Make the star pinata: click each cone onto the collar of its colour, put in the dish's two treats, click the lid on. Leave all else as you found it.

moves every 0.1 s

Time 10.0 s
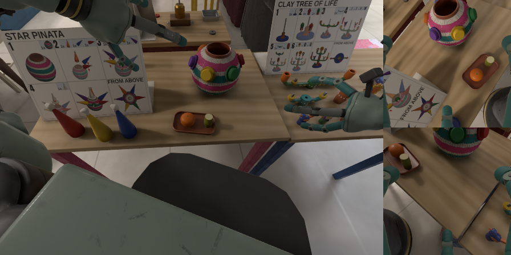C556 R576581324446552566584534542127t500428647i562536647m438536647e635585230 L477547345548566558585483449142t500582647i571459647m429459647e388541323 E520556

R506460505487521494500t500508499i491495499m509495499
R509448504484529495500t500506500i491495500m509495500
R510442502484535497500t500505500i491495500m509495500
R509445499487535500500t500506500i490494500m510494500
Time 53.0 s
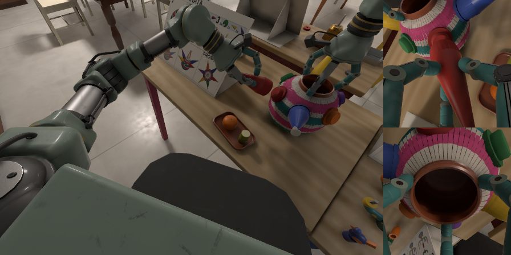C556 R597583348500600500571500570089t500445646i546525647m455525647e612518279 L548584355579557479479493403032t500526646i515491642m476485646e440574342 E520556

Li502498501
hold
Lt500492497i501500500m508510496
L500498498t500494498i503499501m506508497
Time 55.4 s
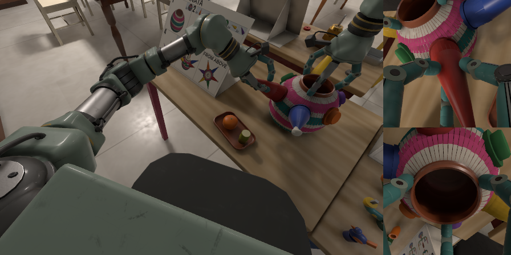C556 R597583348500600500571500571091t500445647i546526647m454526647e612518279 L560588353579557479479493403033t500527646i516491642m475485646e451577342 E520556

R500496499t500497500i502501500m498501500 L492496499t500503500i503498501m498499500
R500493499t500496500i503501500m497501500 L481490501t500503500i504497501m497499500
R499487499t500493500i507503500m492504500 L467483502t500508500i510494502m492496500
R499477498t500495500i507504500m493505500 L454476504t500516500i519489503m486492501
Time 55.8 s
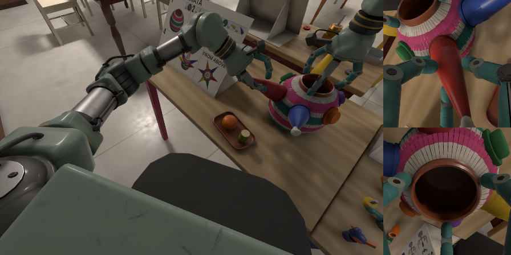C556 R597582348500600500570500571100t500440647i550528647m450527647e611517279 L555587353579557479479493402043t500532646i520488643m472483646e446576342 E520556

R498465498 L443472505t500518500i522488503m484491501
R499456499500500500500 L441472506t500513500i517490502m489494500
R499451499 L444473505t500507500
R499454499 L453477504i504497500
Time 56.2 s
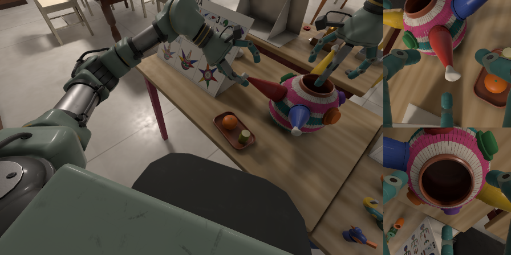C556 R597570348500600500570500571110t500437647i555531647m446531647e609511278 L539579356580557479479493402082t500549646i542476647m457475646e432572342 E520556

R500462499 L463481503i502499500
R500474498 L475487502
R501484498 L486492501
hold
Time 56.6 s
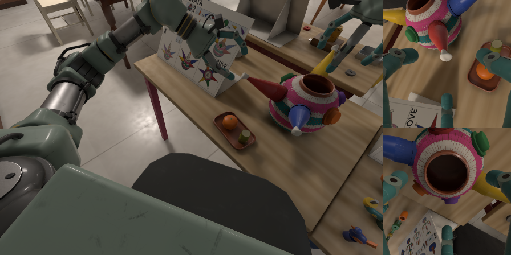C556 R597561348500600500570500571110t500437647i555531647m446531647e606506278 L529574357580557479479493402084t500550646i543475647m457475646e425569341 E520556

hold
hold
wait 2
R499496499e497499504 L500496498e504501500
R499491499e497494504 L500491498e504496500
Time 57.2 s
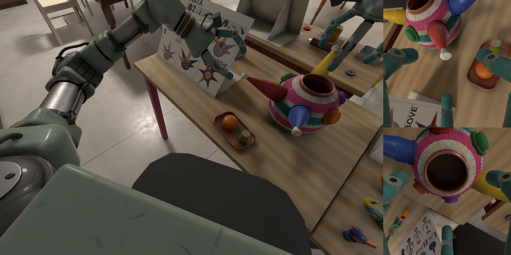C556 R597560348500600499570500571110t500437647i555531647m446531647e606506278 L529574357580557479479493402084t500550646i543475647m457475646e425569340 E520556

R499484499e497487504 L500484498e504489500
R500477498e497480504 L500477499e503480500
R500471498e496475504 L500470499e503473501
R500466498e495472504 L500465499e503469502
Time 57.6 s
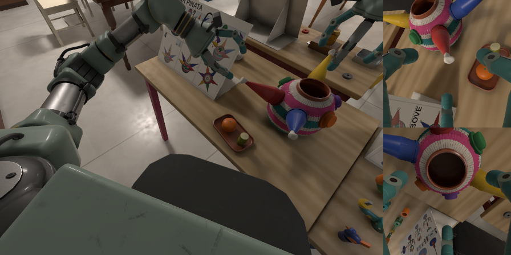C556 R597560348500600499570500571110t500437647i555531647m446531647e605506277 L529574357580557479479493403084t500550646i543475647m457475646e425570340 E520556

R500467498e496473504 L500466499e503469501
R500468498e497473504 L500468498e502471501
R500470498e497474504 L500470498e502472500
R500471499e497475504 L500471498e502473500
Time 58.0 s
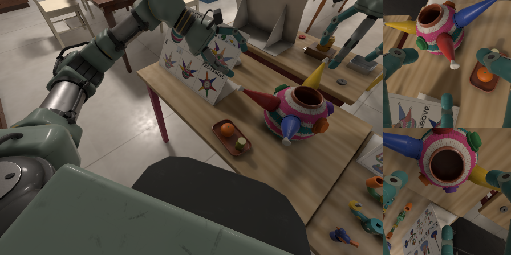C556 R597558348500600499570500571110t500437647i555531647m446531647e605505277 L529572357579557479479493403084t500550646i543475647m457475646e425569341 E520556

R500472499e498475504 L500472499e502473500
R500471498e498474504 L500471499e502472500
R500470498e498473504 L500470499e502471500
R500469498e497473504 L500469499e502470501
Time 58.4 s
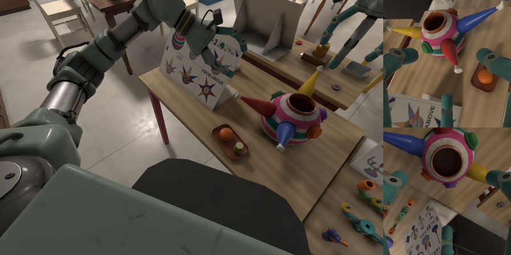C556 R597558348500600499570500571110t500437647i555531647m446531647e605505277 L529572357580557479479493403084t500550646i543475647m457475646e425569341 E520556

R500470498e497474504 L500469499e502472501
R500472498e497475505 L500471499e502473500
R500472498e498475505 L500471498e502473500
R500472499e498474505 L500471498e502472500
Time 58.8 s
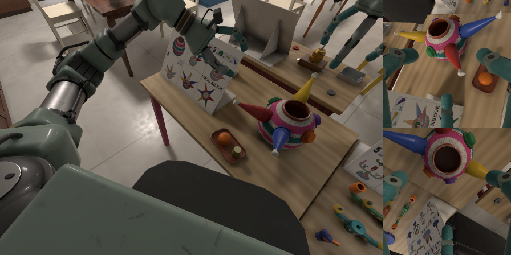C556 R597558348500600499570500571110t500437647i555531647m446531647e605505277 L529572357580557479479493402084t500550646i543475647m457475646e425569341 E520556

R500469498e498473505 L500469498e502470500
R499469498e498473505 L500469499e502471500
R499469498e497472504 L499469499e502470500
R499470498e497473505 L500470499e502471500
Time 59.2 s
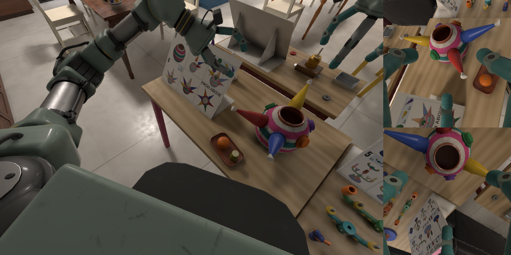C556 R597558348500600499570500571110t500437647i555531647m446531647e605505277 L529572357580557479479493402084t500550646i543475647m457475646e425569341 E520556

R500473498e498474505 L500473498e502473500
R500478498e500478505 L500478498e502477499
R500485498 L500485498e501485499
R500492498
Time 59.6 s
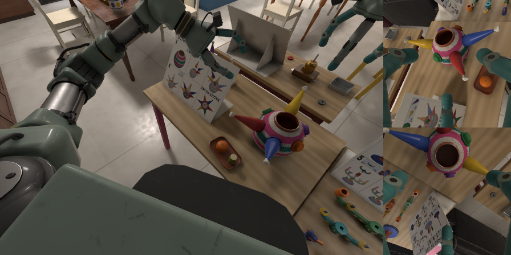C556 R597560348500600499570500571110t500437647i555531647m446531647e606506277 L529574357580557479479493403084t500550646i543475647m457475646e425570340 E520556

hold
hold
hold
hold
B500501498
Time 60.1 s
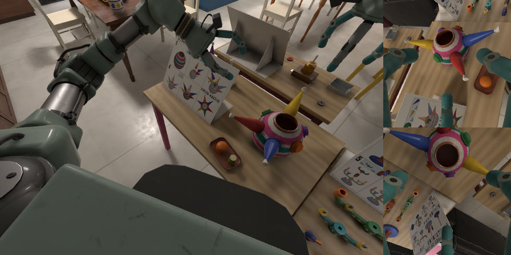C556 R597560348500600499570500571110t500437647i555531647m446531647e606506277 L529574357579557479479493403084t500550646i543475647m457475646e425570340 E520556

B500505492
B500510484
B500515475
B500519466
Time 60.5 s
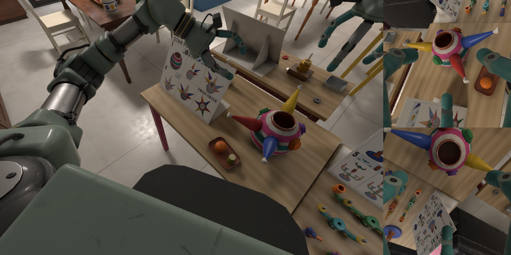C556 R597560348500600500570500571110t500437647i555531647m446531647e605506277 L529574357579557479479493402084t500550646i543475647m457475646e424570340 E520556

B500524458
B500529451
B500533444
B500537437
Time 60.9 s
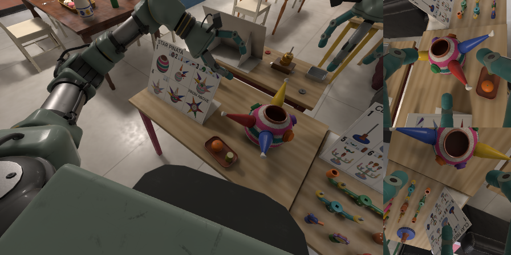C556 R597560348500600500570500571110t500437647i555531647m446531647e605506277 L529574357579557479479493403084t500550646i543475647m457475646e424570340 E520556

B500540431
B501543426
B502545422
B502548418
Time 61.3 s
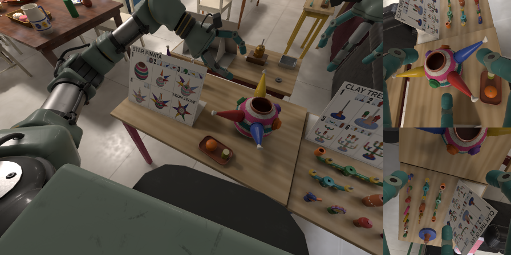C556 R597560348500600500570500571110t500437647i555531647m446531647e606506278 L529574357579557479479493402084t500550646i543475647m457475646e425570341 E520556

B501549415
B501550414
B502551413
B502551413
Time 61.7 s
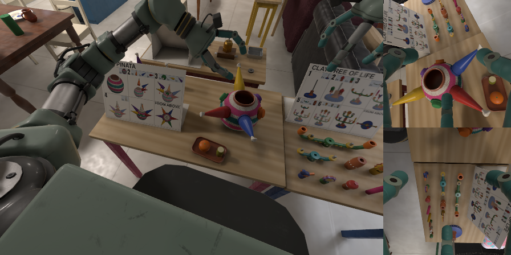C556 R597560348500600500570500571110t500437647i555531647m446531647e606506278 L529574357579557479479493403084t500550646i543475647m457475646e425570341 E520556

B502550413
B502549415
B502548417
B501546421
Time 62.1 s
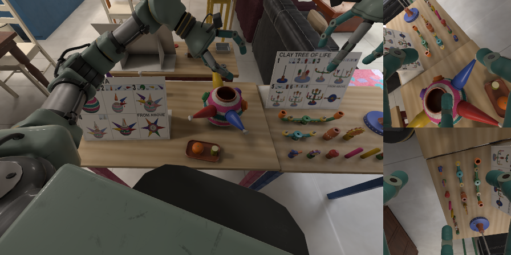C556 R597560348500600499570500571110t500437647i555531647m446531647e606506278 L529574357579557479479493403084t500550646i543475647m457475646e425570340 E520556

B501544425
B501541430
B501537436
B500533442
